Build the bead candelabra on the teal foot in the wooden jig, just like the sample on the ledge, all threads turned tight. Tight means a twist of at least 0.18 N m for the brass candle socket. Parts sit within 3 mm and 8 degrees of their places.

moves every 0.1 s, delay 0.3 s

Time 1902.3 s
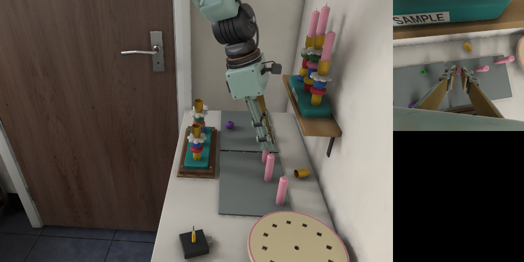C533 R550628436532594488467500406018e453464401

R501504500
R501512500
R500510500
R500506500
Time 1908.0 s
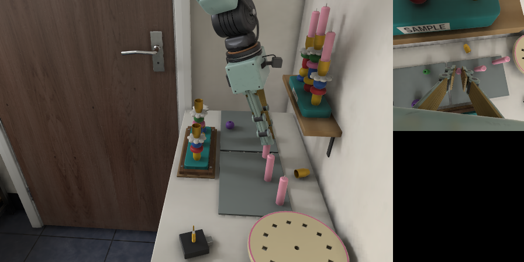C533 R550625436532594489467500406018e452462401

hold
hold
hold
R500501500500500500511
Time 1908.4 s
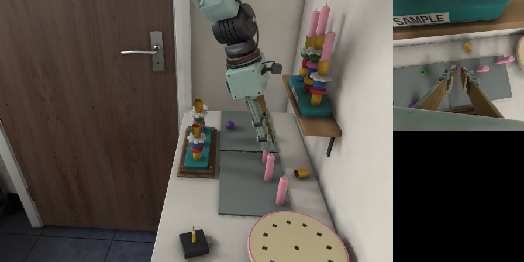C533 R550628436532594489467500406018e453464401

hold
hold
hold
hold
hold
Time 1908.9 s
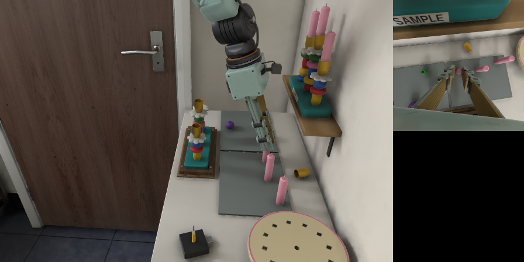C533 R550628436532594489467500406030e453464401

hold
hold
hold
hold
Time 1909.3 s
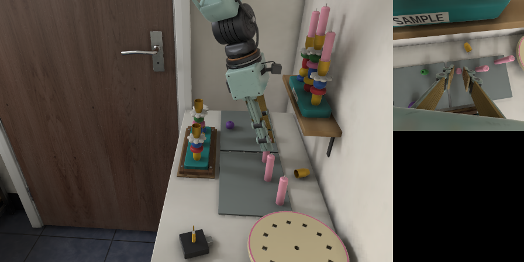C533 R550628436532594489467500406030e453464401

hold
hold
hold
hold
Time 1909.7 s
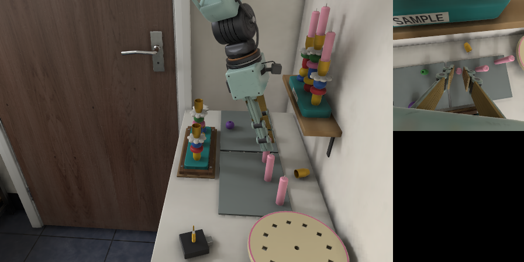C533 R550628436532594489467500406030e453464401

R500482500
R499467500500500500506
R499466500
R500481501
R500494500
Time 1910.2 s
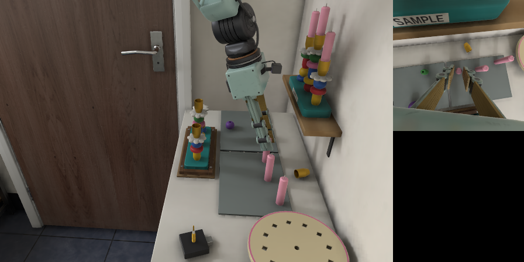C533 R549621436533594489467500406030e450459400

R500497500
hold
hold
hold
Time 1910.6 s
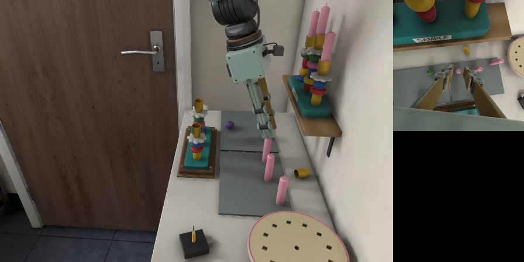C533 R549616436532594489467500406036e449456399

hold
R500515500
R500529499
R501533499
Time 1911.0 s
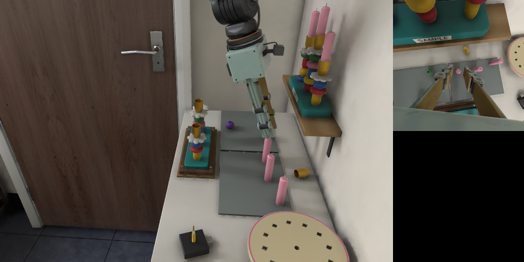C533 R549616436532594489467500406036e449456399

R500523499
R500510500
R500504500
hold
